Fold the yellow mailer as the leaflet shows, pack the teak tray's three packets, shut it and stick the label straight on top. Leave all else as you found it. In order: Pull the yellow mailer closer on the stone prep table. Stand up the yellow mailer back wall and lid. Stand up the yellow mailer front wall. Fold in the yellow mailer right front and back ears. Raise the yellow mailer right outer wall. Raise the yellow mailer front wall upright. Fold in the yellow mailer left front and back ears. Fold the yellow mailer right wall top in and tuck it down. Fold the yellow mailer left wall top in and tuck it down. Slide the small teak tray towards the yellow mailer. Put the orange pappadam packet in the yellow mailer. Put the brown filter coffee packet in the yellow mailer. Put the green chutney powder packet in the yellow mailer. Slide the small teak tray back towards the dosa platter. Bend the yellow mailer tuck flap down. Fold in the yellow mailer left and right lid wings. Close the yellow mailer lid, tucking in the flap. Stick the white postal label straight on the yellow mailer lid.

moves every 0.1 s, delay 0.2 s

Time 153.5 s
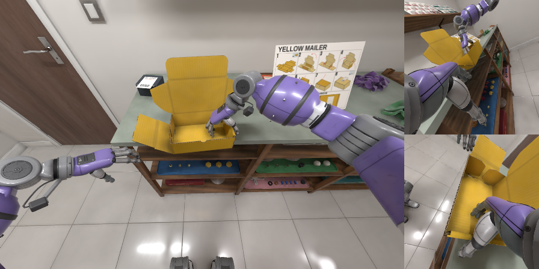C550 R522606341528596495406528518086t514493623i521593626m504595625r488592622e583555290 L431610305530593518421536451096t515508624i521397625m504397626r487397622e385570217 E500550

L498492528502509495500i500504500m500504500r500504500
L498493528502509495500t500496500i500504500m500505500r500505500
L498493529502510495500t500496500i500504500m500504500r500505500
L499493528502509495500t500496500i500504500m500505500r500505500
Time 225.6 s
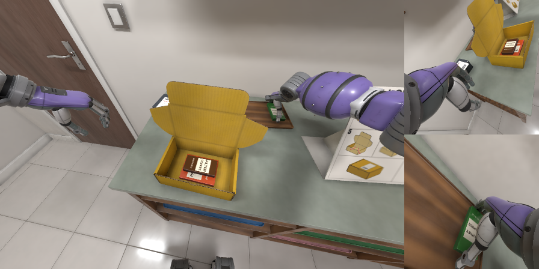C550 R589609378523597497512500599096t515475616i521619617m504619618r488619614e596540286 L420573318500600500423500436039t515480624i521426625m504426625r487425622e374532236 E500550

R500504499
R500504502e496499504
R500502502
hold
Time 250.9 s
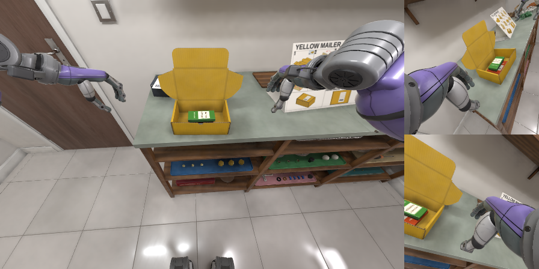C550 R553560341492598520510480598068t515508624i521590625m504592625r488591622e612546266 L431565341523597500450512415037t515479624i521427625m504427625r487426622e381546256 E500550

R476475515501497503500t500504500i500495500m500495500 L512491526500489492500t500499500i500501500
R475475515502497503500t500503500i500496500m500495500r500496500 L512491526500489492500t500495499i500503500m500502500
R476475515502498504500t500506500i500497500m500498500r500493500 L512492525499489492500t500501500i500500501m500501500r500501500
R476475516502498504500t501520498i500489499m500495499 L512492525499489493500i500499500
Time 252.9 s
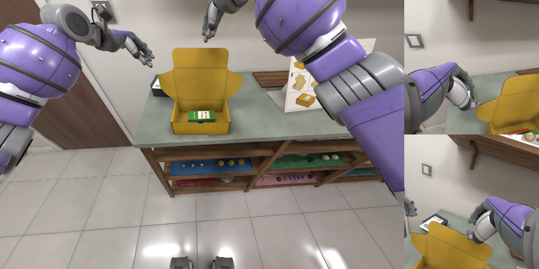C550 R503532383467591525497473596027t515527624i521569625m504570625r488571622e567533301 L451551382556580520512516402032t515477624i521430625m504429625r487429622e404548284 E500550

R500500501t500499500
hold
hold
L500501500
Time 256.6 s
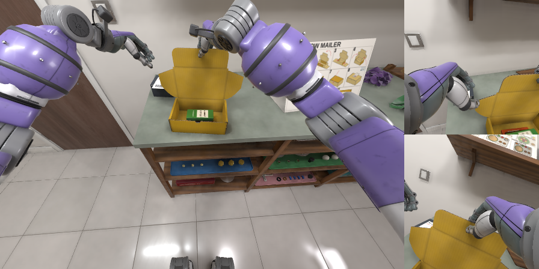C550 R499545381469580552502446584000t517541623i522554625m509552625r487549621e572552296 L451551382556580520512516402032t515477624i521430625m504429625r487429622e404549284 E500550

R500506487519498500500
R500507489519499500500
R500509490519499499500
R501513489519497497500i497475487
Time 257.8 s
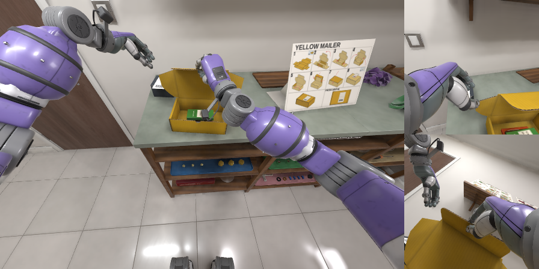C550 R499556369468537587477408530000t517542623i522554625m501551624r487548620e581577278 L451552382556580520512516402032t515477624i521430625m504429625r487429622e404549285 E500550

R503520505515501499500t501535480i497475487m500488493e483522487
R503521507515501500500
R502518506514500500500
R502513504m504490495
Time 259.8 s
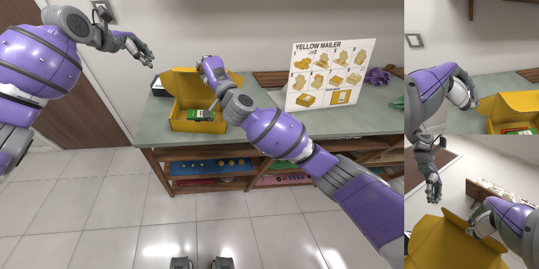C550 R499555369468547582478412542011t516535624i522562626m503560625r487557621e582571281 L451551382556580520512516402032t515477624i521430625m504429625r487429622e404549284 E500550

R505484492489501502500t499494500i499506499m500505500r501507500
R512484486489500502500i500502500m500503500r500505500
R523486480489499503500t500494500i500503500m500505500r500506500e529476494
R536491480487498504500i500501501
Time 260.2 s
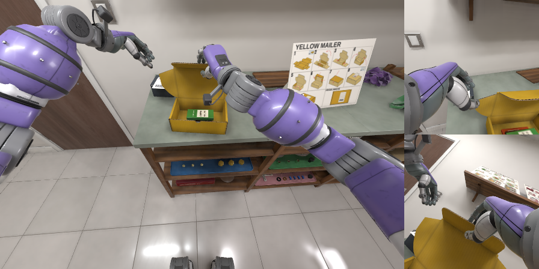C550 R501549367467559574482420557024t515528624i521569625m504566625r488567621e586563284 L451551382556580520512516402032t515477624i521430625m504429625r487429622e404549284 E500550

R547499487485497506500
R551506494483496507500
R553510497482496507500
R553509498482496507500
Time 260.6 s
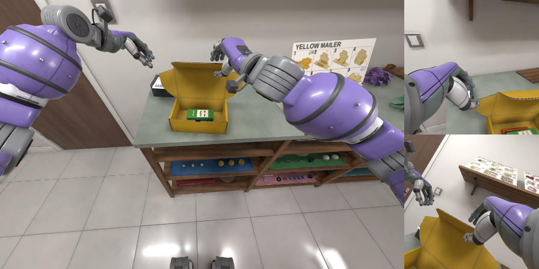C550 R516548360460569560485431570032t515523624i521570626m504570625r488571621e603553275 L451551382556580520512516402032t515477624i521430625m504429625r487429622e404549284 E500550

R553509499482496508500
R547508504482498508500
R537506515482502508500e506482496
R523505527482505507500e493491514 L501503501
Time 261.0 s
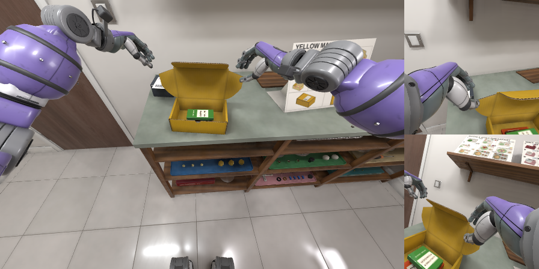C550 R537552358450577539487448585032t515523624i521570626m504570625r488571621e614542264 L451551382556580520512516402032t515477624i521430625m504429625r487429622e404549284 E500550

R509504538483508506500e481496530 L505508502
R499504545484511505500e472498539 L507511502
R495502548485513505500e465495543 L505507501
R495501541488511504500
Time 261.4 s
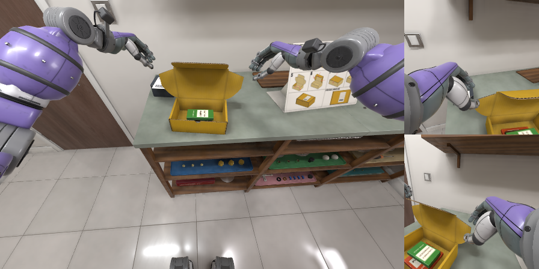C550 R545554370445580524499470595032t515523624i521570626m504570625r488571621e608540274 L453553383556580520512516402032t515477624i521430625m504429625r487429622e405550285 E500550

R496500524493507502500
R499501508
hold
hold
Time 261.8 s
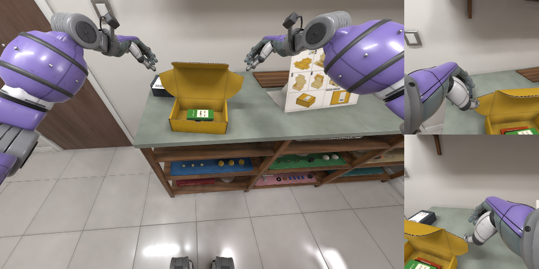C550 R544554383443580519511484598032t515523624i521570626m504570625r488571621e599538283 L453555383556580520512516402032t515477624i521430625m504429625r487429622e405550284 E500550

hold
hold
L500499500
hold
L500499500
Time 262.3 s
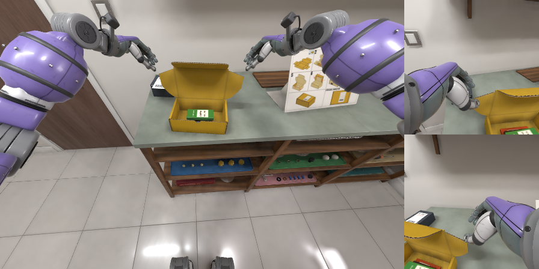C550 R544554383444580520512484598032t515523624i521570626m504570625r488571621e599538283 L453554383556580520512516402032t515477624i521430625m504429625r487429622e405550284 E500550

hold
hold
R494510494502504500500 L507509507502504500500
R488518489505508500500t500502500i500498500m500498500r500498500 L513518513505508500500t500498500i500502500m500502500r500502500
R485523491504507500500t500507499i500496499 L517523512504507500500t500493499i500504499
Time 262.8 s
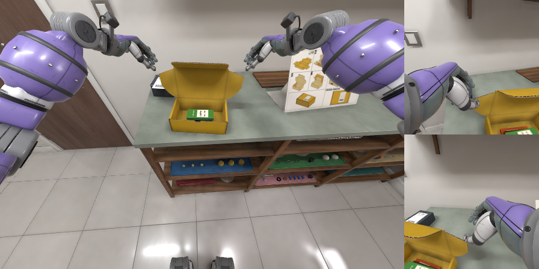C550 R543555383444580522514483598032t515523624i521570626m504570625r488571621e600539283 L454555384557580520510517402032t515477624i521430625m504429625r487429622e405550285 E500550

R486519497502503500500t500502500i500497500 L514519505t500499500i500502500r500502500
R486519501t500506499i500496499m500499500r500497500 L513519501t500496499i500503499m500501499r500503500
R487517501t501516496i500490498m500495499 L512519500t501484496i500510498m500505499
R492511501t500503500i500498500m500499500 L508511500t500498500i500501500m500501500
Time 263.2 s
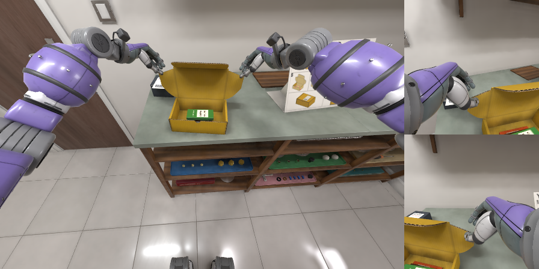C550 R538563380446579528520479596025t515527624i521567625m504568625r488569621e600544281 L460563387558579519504520402026t515473624i521433625m504431625r487431622e410555286 E500550

Rt501509498i500495499m500496499 Lt501489497i500506499m500504499
Rt499490502i500506501m500501500 Lt499509503i500495502m500499501
Rt499496502i500500501m500498501r500498500 Lt499504502i500499501m500501501r500503500
Rt499498502i500499501m500497501r500496500 L500500500t499503502i500502501m500503501r500505500
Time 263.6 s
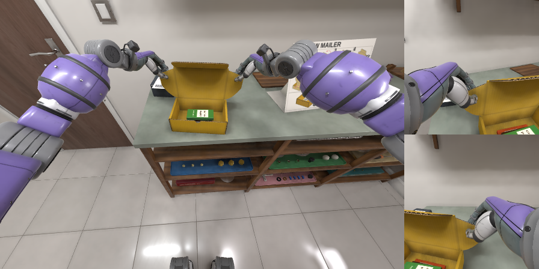C550 R535566381446579528520479596011t516537622i521561624m504565624r488567621e599545282 L462566387558579519504521402011t516463622i521439624m504435624r487433622e411556286 E500550

Rm500496500 Lt500496500m500505500r500505500
Rt500505500i500495500m500495500r500496500 Lt500495500i500505500m500505500r500505500
Rt500505500i500495500m500495500r500496500 Lt500496500i500505500m500505500r500505500
Rt500505500i500495500m500495500r500496500 Lt500496500i500505500m500505500r500505500
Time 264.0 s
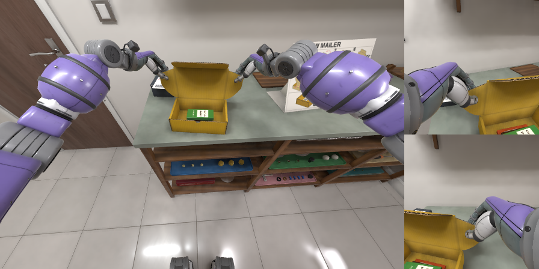C550 R535567381446579528520479596013t515534624i521560625m504562625r488563621e599545282 L462566387558579519504520402012t515466624i521440625m504438625r487438622e411556286 E500550

Rt500505500i500494500m500495500r500496500 Lt500496500i500506500m500505500r500505500
Rt500505500i500495500m500495500r500496500 Lt500496500i500506500m500505500r500505500
Rt500500499i500495500m500495500r500496500 Lt500496500i500501500m500505500r500505500
Rt501508497i500494498m500498499r500494500 Lt500499500i500503499m500501500r500506500
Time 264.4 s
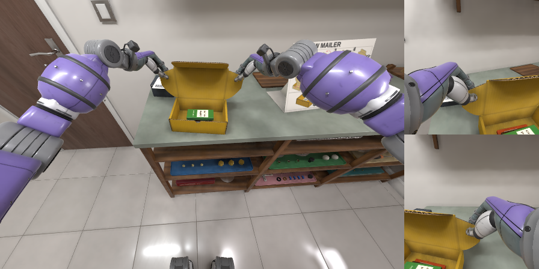C550 R535566381446579528520479596002t515538625i521555626m504556625r488558621e599545282 L462566387558579519504521402002t515462624i521445626m504444625r487444622e411556286 E500550

Rt503524490i499486494m500495497r500492500 Lt502484493i499511495m500503497r501503499
Rt505538480i498480489m501492495r500494500 Lt504469484i498519491m501507495r501505498
R500500500500501500500t506541476i498477487m501490494r501494497 L500500500501499500500t506460476i498524487m501510494r501507497
R500501499502507499500t505539477i498476487r502491496 L500500499503494500500t505462477r501506497
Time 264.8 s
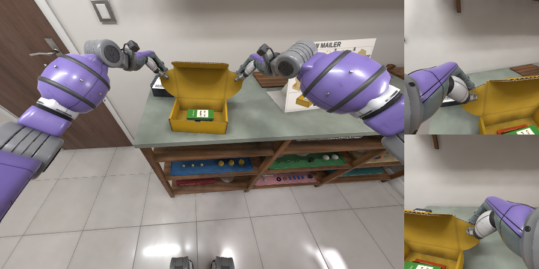C550 R535566381446579528520479596000t515540624i521553626m504553625r487553622e599545282 L462566386558579519504520402000t515461624i521447626m504447624r487448622e411556286 E500550

R499500498505513499500 L501500497505487500500t505463478i496524487r501506497
R498500497507517499500r501493497e497510499 L501500496506483500500i497525487
R498500497506517499500 L502500497506483500500
R497500497503518500500 L502500496503482500500e503511496
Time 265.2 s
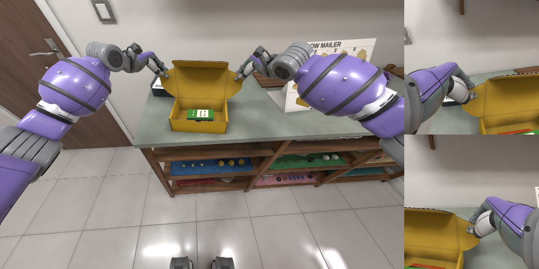C550 R535567381451578538530475592000t516541624i521553626m504553624r488551622e598548281 L463567386555578529515525404000t516459623i521447626m505447624r488449622e409560284 E500550

R497500495500518501500r501492496 L503500494499482499500
R497500495498518501500 L503499492498481499500
R497499495497518501500 L503499492497480499500
R496499496495517502500 L504500492495481498500
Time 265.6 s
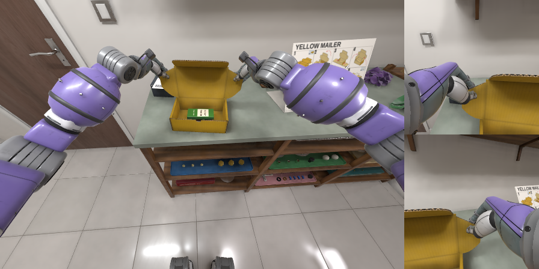C550 R534567379462577551552472581000t515541624i520553626m504553625r487552622e594552284 L463566385546577544538527412000t516459623i522447626m505447624r487448622e412564283 E500550

R496499496494516504500 L504499492494481497500
R496500497493515506500t505538478m500491495r503491495 L504499492493482496500
R496500497493514506500e482496512 L505499492492483495500
R495500497492514507500 L505499493491483493500
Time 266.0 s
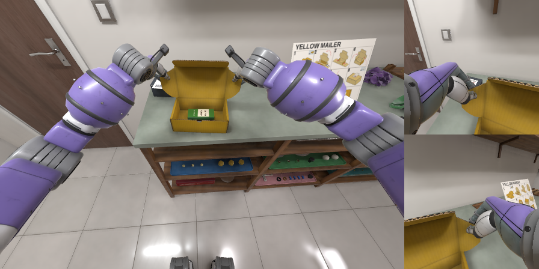C550 R533566378471579553570480569000t515541624i520553626m504553625r486552622e586552289 L464566381536579550561520424000t516459624i522448626m505447624r487447622e419566286 E500550

R495500497492514508500r501492496 L506500493492483492500
R495500498493513510500 L506500494493484491500
R495500498494513511500 L507500495493485490500m500509496r501508496e518496509
R494501499494512512500 L507500495493485489500
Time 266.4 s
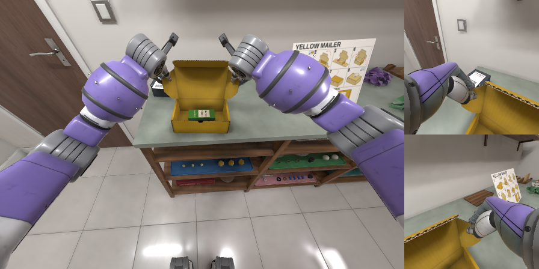C550 R531566376472582550583494555000t515541624i520553625m503553624r488552622e579551293 L466566379532581549579506439000t515459624i522448626m505447624r487447622e427565290 E500550

R494501499494512512500 L507500495493485488500
R494501499496512512500 L507500495495485488500
R494501499497513512500m501492497 L508501496497485488500
R494502499499512512500 L508501496499485488500
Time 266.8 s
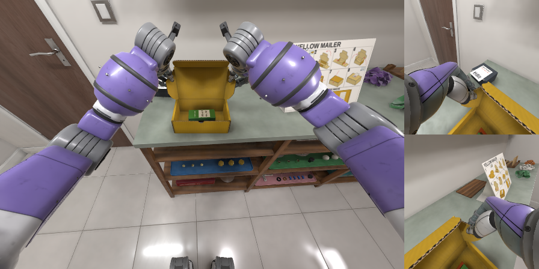C550 R529566376467581549591512540000t515540624i520552625m503552624r488552621e574552295 L468566376534581548589488457000t515460624i522448625m505448624r487449621e434564293 E500550

R493502499500513512500 L509502496500484488500e511501502
R493502499501514511500 L509502496501485488500i497523488m500507497r502505498e510501501
R492503498502514511500i499478489m501493497r501495497 L509502496502486488500e510505499
R493505494507510511500 L508505493507490489500
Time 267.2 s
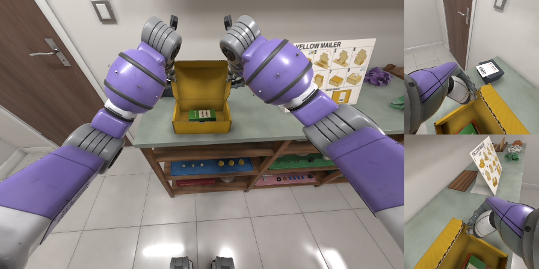C550 R527566375464576554593528523000t515539625i520551625m503552624r488550621e569554296 L471566375535576555594473478000t515461624i522449625m505448624r487450621e439565294 E500550

R494507488512506510500e511520488 L507507489512494491500
R495510485516503509500t506540477i499478488m501490495e518524483 L506509486516497492500
R495511485518500508500 L505511485518500492500
R495513484518498506500 L504513484518502494500i497522488m500510495r500507497
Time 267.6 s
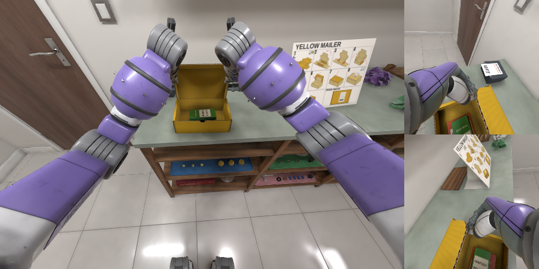C550 R526568372465565567592536513000t514539624i520552625m503555625r488554621e571561293 L473568372534565567593464488000t514462624i521449625m505446625r488447622e439573289 E500550

R495513484518497505500e516529475 L504513484517503495500
R495514484517496505500e512533472 L504515485517504495500t508460477i497521489
R496516484516495505500e509535468 L504516484517505496500
R496516485515495504500e507533467 L505517485516505496500
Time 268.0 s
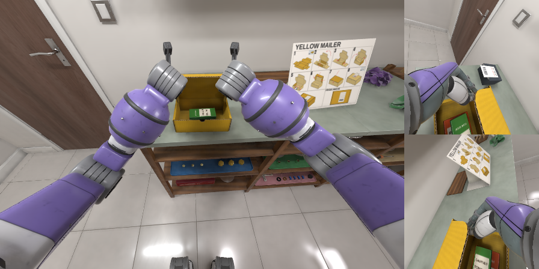C550 R526572366463546581591535521000t513539624i521552625m503556625r488554622e577572283 L473572366536546581591465480000t513462624i522449625m504445625r487445622e433584278 E500550

R496517486515495503500e506530466 L505518486515505496500
R496518487514494503500e506528466 L504519488514506497500e487518466
R496519489514493502500t509541477i499479490m501488495e505526464 L504520489513507498500t510459477i497520490r502510495e492519463
R496520490514492501500e505523464 L503521490513508499500e496520461
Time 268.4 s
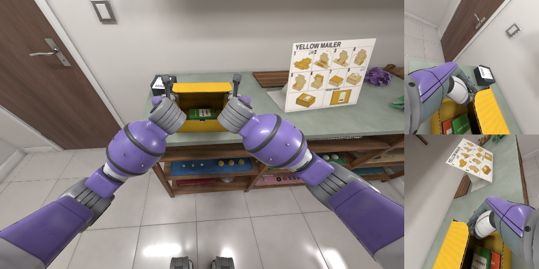C550 R526578361461528588590531530000t512539624i521552625m503556625r488555622e579584271 L472578361538528588591469471000t512462624i522450625m504444625r487444622e427591266 E500550

R496519491513492500500e504519467 L503520491512508500500e498517463
R496514493e504512478 L504515494507507499500e498510475
R495507496502495501500
Rt511541477i499478489m502486493r501490495 Lt512459477m501513494r501510495
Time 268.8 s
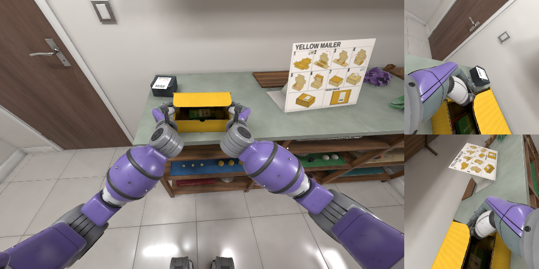C550 R527584358457512590589522539000t512539624i520552625m503557626r488556622e579592259 L472584357541512590590478462000t512462624i522450625m504444625r488443623e427598253 E500550

hold
Rt508532484i499483492m501489495r501492496 L505503499t512462479i498518491m500512495r500509496
R496501499t502512496i499494498m500497499r500497499 L504503499t511469485i498513493m500509496r500507496
R497501499t499500500i499501500m499501500r500501500e502502494 L502502499499505499500t510476491i499509497m500507498r500506497e499502494
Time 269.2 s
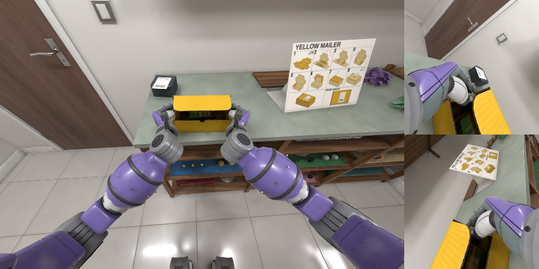C550 R527585358457511590589522540000t513539624i522552625m504557626r488556622e579592259 L472584357542511590589478461001t513462624i521449625m504444626r488443622e428598252 E500550

R499500499t499499500m499502500r500502500e500504492 L501503499t511481493i500506498m500505498
R500500500t499499500i499502500m499503500r500503500e500504493 L500502499t510484495i499504499r501505498e501503493
Rt499499499i499502499m500503500e501502496 Lt508486496i499503499m500504499r500504498
R500500499500498499500m500502500r500502500 Lt506487497i499502499
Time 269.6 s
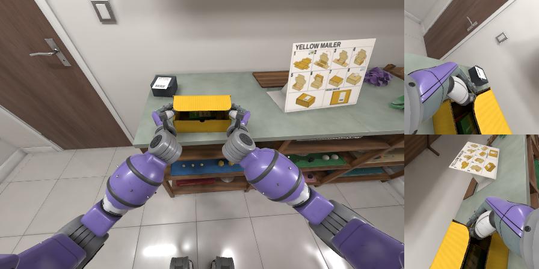C550 R527585357455512588588523542006t512536625i521555626m503559626r488558622e579593257 L471584357544511589589478459002t514463625i522449625m504443626r488443622e429599251 E500550

R502498494500494495500t501494500i500508500m500506500r500507500e510499493 Lt505488497m500503499r500503499
R504495487499490490500t502497500i500505500m501501500r500504500e518496487 Lt503489497i499502499r500502499
R506492480499489488500t502493500i501510499m501505499r500508499 Lt502490497
R508490476500490489500t502498500i501502500m501501499r500501499
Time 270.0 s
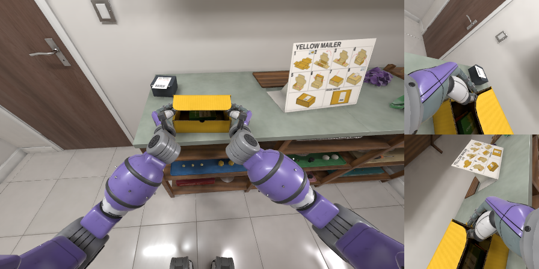C550 R527584355449516585586518548015t513532624i520561625m503563626r488564622e582593254 L472584357545511589588477458003t516464625i521447626m504443626r487443621e429599250 E500550

R512489479500490487500t501493500i501506500m500506499r500505500 Lt502491497
R515486485500489485500t501497500i500502501m500503500r500501500 Li500502499
R516485490501488484500t501492500i500507500m500507500r500507500
R516485493501488483500t500497500i500502500m500502500r500502500 Lt501492498r501502499
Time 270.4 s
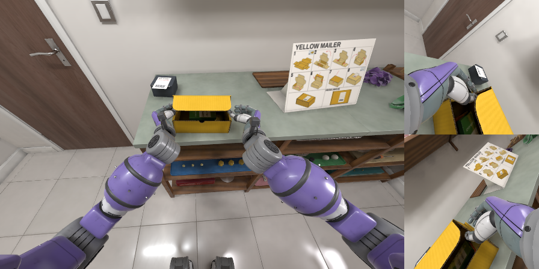C550 R531580346441526577580502560026t515527624i521567625m504568625r488568622e595586249 L472585357545511588588477458003t516464625i521447626m503443626r487443621e428599250 E500550

R513485495500489483500t500493500i500506500m500506500r500507500e532464501
R510484497500489483500t500498500i500502500m500502500r500502500e527464504 Lr500501500
R506485499500489483500t500493500i500507500m500506500r500506500e522467505
R503485501500489484500t500498500i500502500m500502500r500501500
